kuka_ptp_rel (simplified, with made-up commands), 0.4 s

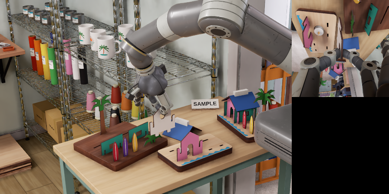R joints -90 54 -67 103 10 67 -9, 503 263 176, 17 -39 -91, 98 15 12, 0, tips 0 -10 175, 30 101 174, 0 11 178, -30 94 176. Torso joints 823. Camera -804 1005 837, 82 -43 -38, -48 -88 -4

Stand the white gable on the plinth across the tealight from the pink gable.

PTP_REL {A1 -1.35, A2 0.63, A3 1.62, A4 8.12, A5 5.42, A6 -7.73, A7 1.83}
SET_index({index_x 0.0, index_y -4.8, index_z 1.5})
